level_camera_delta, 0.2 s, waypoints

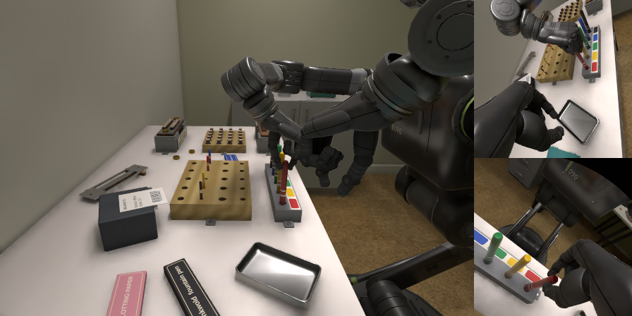R 116 259 580, 0 100 0, 100 0 7, 3, tips 16 35 124, 16 59 126, 6 45 62, -10 43 56, -22 41 51. L 140 178 339, 0 100 0, 57 0 -82, 6, tips 15 -32 124, 15 -61 125, 6 -44 74, -10 -40 66, -21 -39 60. Base. Camera 402, 0 39 92, 100 -1 0

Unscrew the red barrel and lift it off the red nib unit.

R500500500500554500501t500499500i500500500m500500500r500499500l500500500 L500500500500500500501t500500501i500500500m500501500r500500500l500500500 B500500500
